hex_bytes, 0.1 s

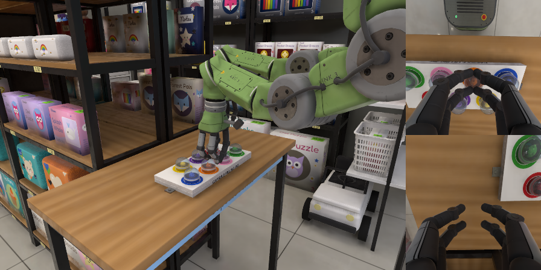R 87 314 1055, 0 100 0, -61 0 -79, 28, tips 18 -22 147, 18 22 147, -18 22 147, -18 -22 147. L 27 334 749, -3 100 3, -62 1 -79, 0, tips 19 6 146, 18 -7 146, -18 -7 144, -18 7 144. Base. Camera 403, -1 33 94, 100 2 0

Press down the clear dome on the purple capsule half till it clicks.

7EC7F6803800800800C808008008008008008008007F37FF80080D7FF7F87FC7BC800800800FFF800800800800800800800800800800800800800800800
